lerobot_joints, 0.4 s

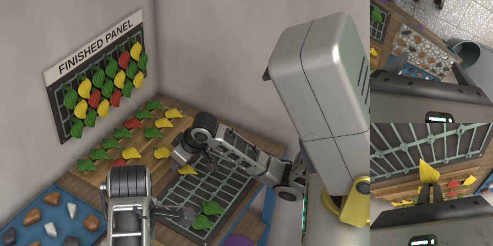R joints 9 17 6 118 10 -104 21, 437 -333 63, 40 -15 -90, 36 93 1, 9. L joints 109 37 -85 108 109 -101 73, 385 123 300, 0 0 -100, 0 100 0, 110. Torso joints 472. Base. Camera 197 544 1042, 18 -72 -67, -97 -23 -1
{"right_j1.pos": 9.1, "right_j2.pos": 17.4, "right_j3.pos": 5.8, "right_j4.pos": 118.2, "right_j5.pos": 10.2, "right_j6.pos": -104.2, "right_j7.pos": 20.6, "right_grip.pos": 9, "left_j1.pos": 108.6, "left_j2.pos": 37.4, "left_j3.pos": -85.0, "left_j4.pos": 108.0, "left_j5.pos": 109.4, "left_j6.pos": -100.6, "left_j7.pos": 73.2, "left_grip.pos": 100, "t1.pos": 472.2, "forward.pos": 0.0, "left.pos": 0.0, "turn_left.pos": 0.0}

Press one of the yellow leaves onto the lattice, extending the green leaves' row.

{"right_j1.pos": -7.9, "right_j2.pos": 14.6, "right_j3.pos": 7.6, "right_j4.pos": 136.4, "right_j5.pos": 8.6, "right_j6.pos": -105.7, "right_j7.pos": 23.4, "right_grip.pos": 7, "left_j1.pos": 108.6, "left_j2.pos": 37.4, "left_j3.pos": -85.0, "left_j4.pos": 108.0, "left_j5.pos": 109.4, "left_j6.pos": -100.6, "left_j7.pos": 73.2, "left_grip.pos": 100, "t1.pos": 472.2, "forward.pos": 0.1, "left.pos": 0.0, "turn_left.pos": 0.0}
